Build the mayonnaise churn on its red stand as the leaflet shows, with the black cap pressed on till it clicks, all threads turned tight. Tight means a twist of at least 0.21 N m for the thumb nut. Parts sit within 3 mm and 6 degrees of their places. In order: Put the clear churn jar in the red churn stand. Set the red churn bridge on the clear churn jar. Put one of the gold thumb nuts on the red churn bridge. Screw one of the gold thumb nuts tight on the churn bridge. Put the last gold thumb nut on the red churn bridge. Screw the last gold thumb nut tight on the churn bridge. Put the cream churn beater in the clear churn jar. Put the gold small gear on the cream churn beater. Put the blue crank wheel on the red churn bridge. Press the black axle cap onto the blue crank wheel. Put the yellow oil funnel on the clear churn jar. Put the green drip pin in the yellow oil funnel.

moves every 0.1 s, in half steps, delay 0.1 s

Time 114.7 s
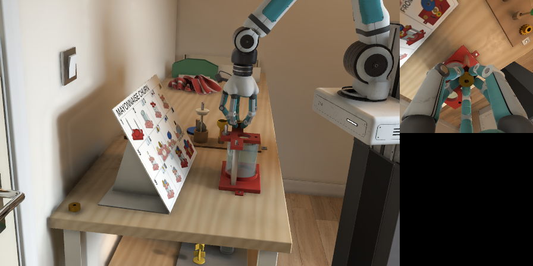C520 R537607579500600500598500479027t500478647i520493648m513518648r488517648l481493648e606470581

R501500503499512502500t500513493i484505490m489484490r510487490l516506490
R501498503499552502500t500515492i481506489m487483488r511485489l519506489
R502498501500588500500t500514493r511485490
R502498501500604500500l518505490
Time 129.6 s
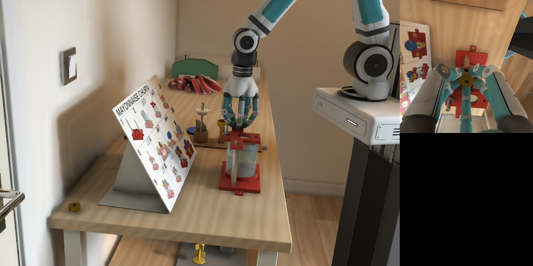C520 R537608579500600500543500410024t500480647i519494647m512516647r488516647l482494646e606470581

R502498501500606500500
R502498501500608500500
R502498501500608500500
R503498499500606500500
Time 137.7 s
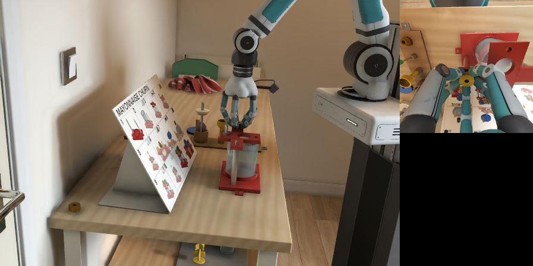C520 R537608579500600500408500460023t500481647i519494646m513516646r488516646l482494646e606470581

R500498500499584502500
R500498500499570502500m483480484r516480484l522506486
R500498500500558500500
R500496500500550500500
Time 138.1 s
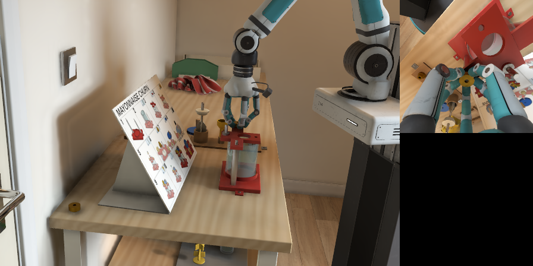C520 R537608579500600500403500522024t500481647i519493646m513515646r489516646l482495646e606470581

R500496500500546500500i478511485m480482484l523502486
R500496500499542502500m478484484r512477484l524499486
R500496500499536502500i480515486m477485484r510476484l525497486
R500496500500534500500i481516486m476486484l526495486
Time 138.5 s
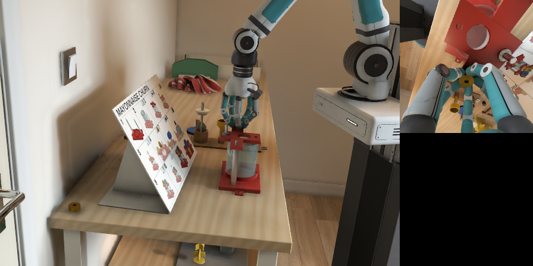C520 R537608579500600500417500557023t500481646i516490645m516513646r492518646l480499645e606470581

R500496500500532500500i481517486r509475485l526494486
R502496501500530500500m475487484r508475484
R502496501500530500500i482518486r508474484l527493485
R502496501500526500500t501518489i482519485m474488484r507474484l527492485
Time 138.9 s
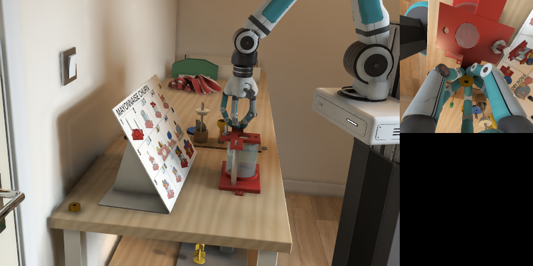C520 R537608579500600500432500573023t500481646i516490646m515513646r492518646l480498646e606470581

R502496501499524502500i482520485l527490485
R502496501499518502500
Rt501519489i483522485m480483484r505473484l528489484
hold
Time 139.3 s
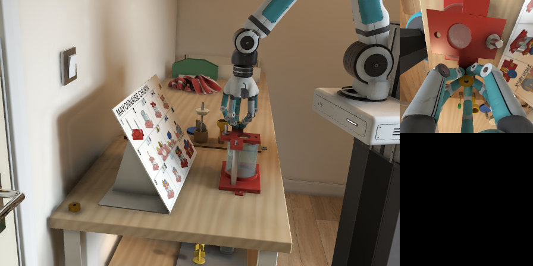C520 R537608579500600500442500582023t500481646i517491646m509518646r492518646l483490646e606470581

Rm483481484r505471483l517512489
Rt501517490i483516486m486480485r508472483l513514491
R502496504t500508496i491506495m493490494r505487494l507506496
Rt500499500i500499500m499500500r500499500l501499500
Ri501500500m499501500r499500500l500499500
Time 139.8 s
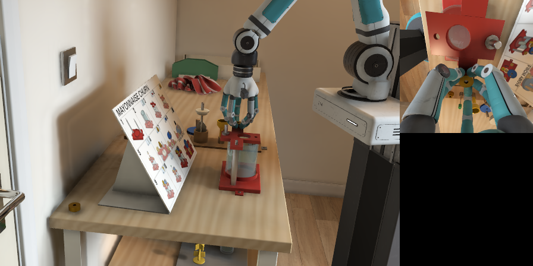C520 R537608578500600500442500582025t500481646i517492645m509518646r491520647l488484644e606470581

R502496504t500499500m499501500
Ri501502499m499501499r499500499l500500499
Rt500499499i501501499m500501499r499501499l499499499
Rt500496500i505500500m503504499r496504500l495500500
Rt500495500i507500500m506504499r495503500l492504501
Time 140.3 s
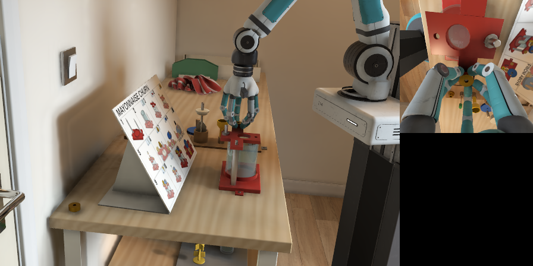C520 R537608579500600500443500582030t500478646i520491646m510521646r489521646l486482644e606470581

Rt500495500i507500500m506502500r496501500l491506502
Ri504500501m504500501r497500500l493506502
Ri501500501l495504502
R502486501t500498500i501500501m501500500r498501500l495502501
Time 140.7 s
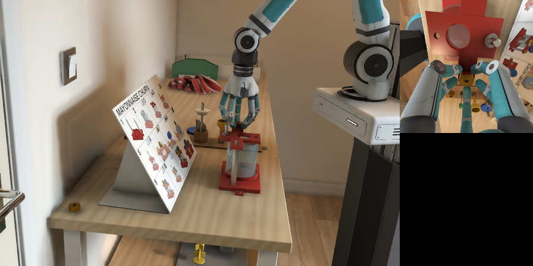C520 R537608579500600500443500582039t500473646i526491646m516523646r484523647l477489646e606470581

R502466501l497501501
R497438498500494504500i501500500l498501500
R492416490500488512500
R477408475501480519500
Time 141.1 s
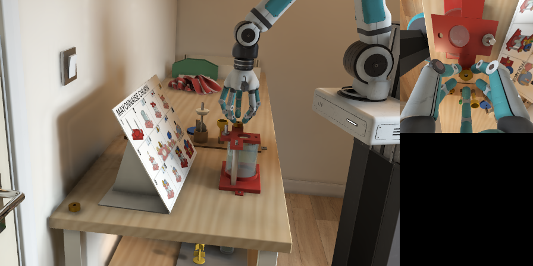C520 R536601578498600500442499581041t500471646i527491647m516523646r483524647l473490647e612469581

R462412462500470523500
R447426448501464526500
R436440439499462530500
R430450433500462532500
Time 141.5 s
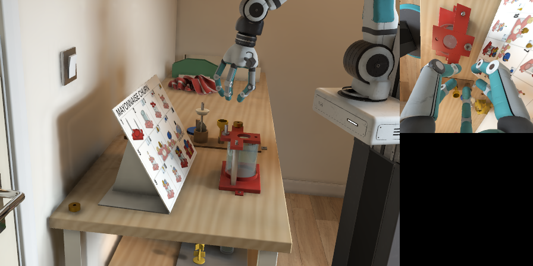C520 R528582570482598499428488568042t500471646i527491647m516523646r483524647l473491646e625467581

R429456431501462533500
R429460431502462536500
R429464431502464536500
R429462431501466533500
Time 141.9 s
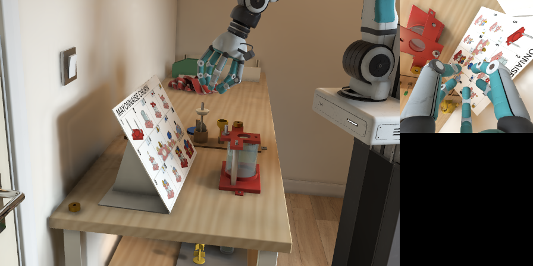C520 R510571553457590490416465542042t500471646i527491647m516523646r483524647l473491646e624467580

R428460432502468532500
R431458436502474529500
R436456439501478526500
R447458448502482520500
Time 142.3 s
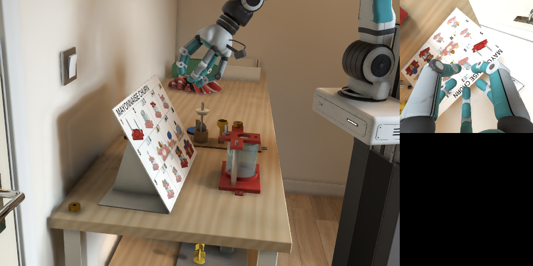C520 R495563538442579481419446523042t500471646i527491647m516523646r483524647l473491646e617468578

R463466464501488514500
R481480482
R493490496
hold
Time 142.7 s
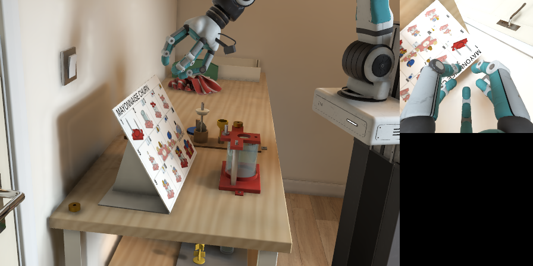C520 R487557531437575478422440517042t500471646i527491647m516523646r483524647l473491646e615469576

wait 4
R502498504
hold
hold
R502498504 B501501500
B505507500
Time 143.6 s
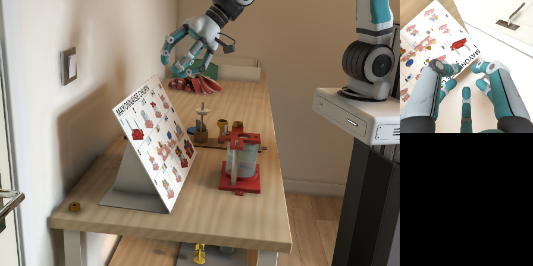C520 R487557531437574478422440517042t500471646i527491647m516523646r483524647l473491646e614469576

B513518500
B521531500
B528541500
B532547501
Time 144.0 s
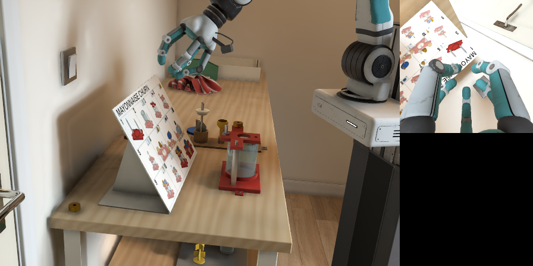C520 R485556524437574477422439518042t500471646i527491647m516523646r483524647l473491646e611469569

B534550501
B534549500
B531544500
B526537500
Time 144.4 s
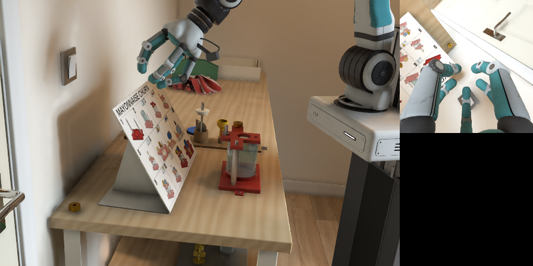C520 R475557499437575478422440517042t500471646i527491647m516523646r483524647l473491646e602469545

B519527500
B511515500
hold
hold
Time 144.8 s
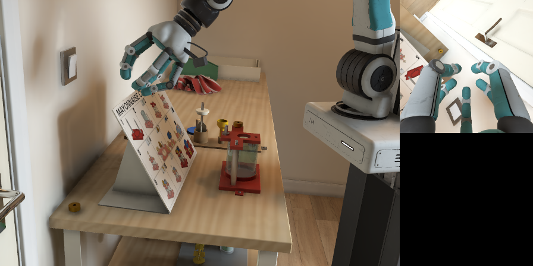C520 R470557484437575478422440517042t500471646i527491647m516523646r483524647l473491646e597468531

hold
hold
hold
R500500500
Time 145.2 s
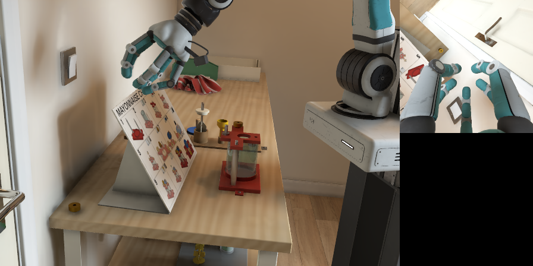C520 R470557486437574478422440517042t500471646i527491647m516523646r483524647l473491646e597469531

hold
hold
R483494506503502495500
R461494507509504489500
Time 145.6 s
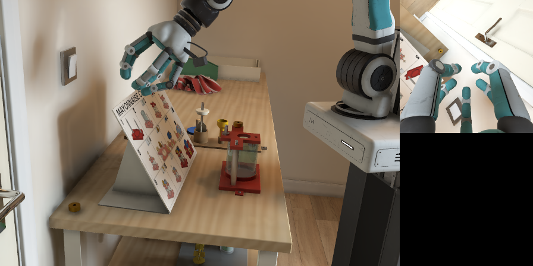C520 R469557485437575478422440517042t500471646i527491647m516523646r483524647l473491646e595469530

R436502511516504477500
R420514513521504468500
R419532515525504466500
R426546515525504466500
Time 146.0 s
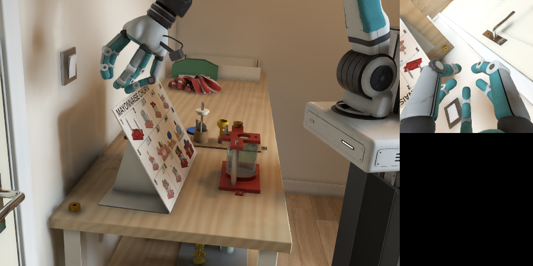C520 R455559487452587490412453513042t500471646i527491647m516523646r483524647l473491646e575476524

R435560515522502467500
R442576517518502469500
R450588517514502476500
R458596517510502483500
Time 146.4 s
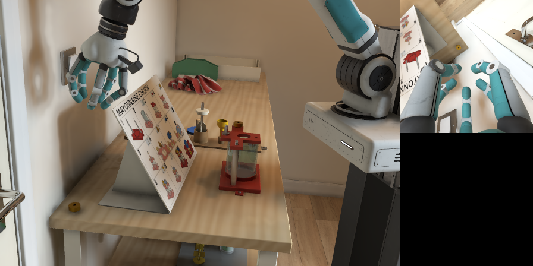C520 R442574491475597505404475509042t500471646i527491647m516523646r483524647l473491646e551495517

R468598516508500486500
R475600515506500490500
R480602514504502493500
R485604514503502495500
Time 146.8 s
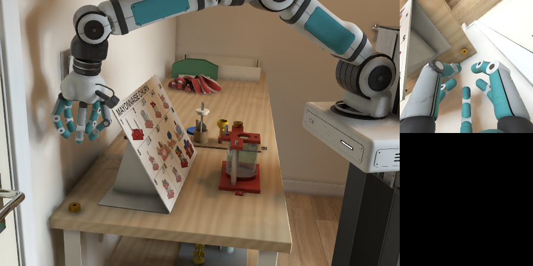C520 R435596494485598511402485508042t500471646i527491647m516523646r483524647l473491646e538511515

R487604513502502497500
R490604513501500498500
R494598515501500498500
R496588519
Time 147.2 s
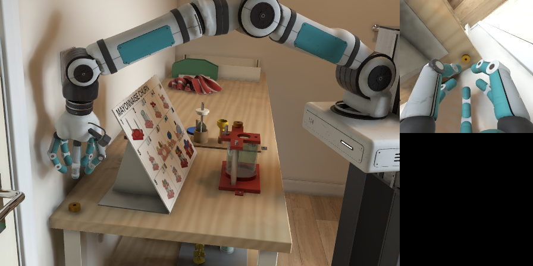C520 R433616496489599512401488509042t500471646i527491647m516523646r483524647l473491646e533522514

R497568517
R497550512
R499528509
hold
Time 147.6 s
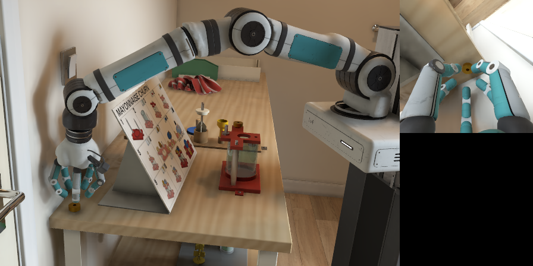C520 R431633499489599513401488509042t500471646i527491647m516523646r483524647l473491646e529532515

hold
hold
hold
R498508503502500501500
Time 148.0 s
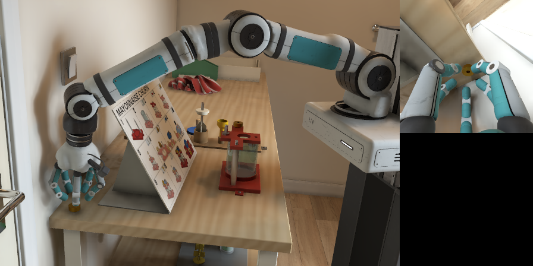C520 R431634499489599513401488509042t500471646i527491647m516523646r483524647l473491646e529532515

R495520504
R496526502
R501526503t500501500i499501500m500499500r501499500l501501500
R502522501t500505500i495502500m498496500r503496500l504502500
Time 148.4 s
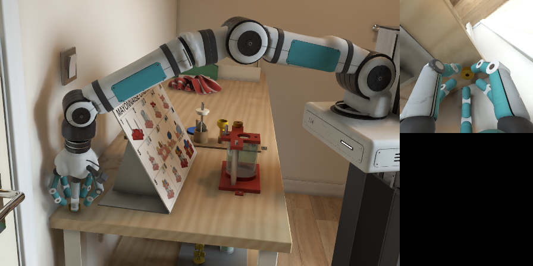C520 R430638500489598514401488509042t500471646i527491647m516523646r483524647l473491646e529536515

R503520502t500508500i492503500m496494500r505493500l508503500
Rt500510500i490503500m494492500r506491500l510503500
Rt500508500i492502500m495493500r505493500
Rt500501498i497501497m498497497r502497497l503501497
